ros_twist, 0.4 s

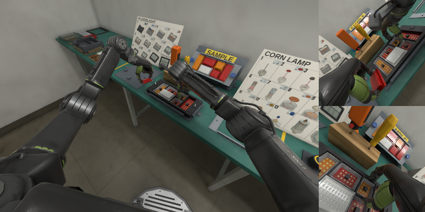R 624 -7 45, -2 -1 -100, 87 -49 -1, 51, tips 15 12 124, 24 78 125, 7 79 125, -10 43 56, -22 41 51. L 638 211 103, -1 0 -100, -68 74 0, 26, tips 15 -17 124, 15 -71 125, 6 -45 63, -10 -43 56, -22 -41 51. Base. Head 12 48. Camera 101 18 507, 65 14 -75, 21 -98 0

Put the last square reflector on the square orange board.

right_twist: {linear: {x: 0.001, y: 0.000, z: 0.002}, angular: {x: 0.00, y: 0.00, z: 0.00}}
right_gripper: {position: 0.065}
right_thumb: {thumb_x: 0.000, thumb_y: -0.002, thumb_z: 0.000}
right_index: {index_x: 0.000, index_y: 0.009, index_z: 0.000}
right_middle: {middle_x: -0.002, middle_y: 0.012, middle_z: 0.000}
right_ring: {ring_x: 0.001, ring_y: -0.004, ring_z: 0.019}
right_little: {little_x: -0.001, little_y: -0.006, little_z: 0.013}
left_twist: {linear: {x: 0.000, y: 0.000, z: 0.000}, angular: {x: 0.00, y: 0.00, z: 0.00}}
left_gripper: {position: 0.011}
left_thumb: {thumb_x: 0.000, thumb_y: 0.000, thumb_z: 0.000}
left_index: {index_x: 0.000, index_y: 0.000, index_z: 0.000}
left_middle: {middle_x: 0.000, middle_y: 0.000, middle_z: 0.000}
left_ring: {ring_x: 0.000, ring_y: 0.000, ring_z: 0.000}
left_little: {little_x: 0.000, little_y: 0.000, little_z: 0.000}
cmd_vel: {linear: {x: 0.000, y: 0.000}, angular: {z: 0.000}}
head: {pan: 0.00, tilt: 0.00}
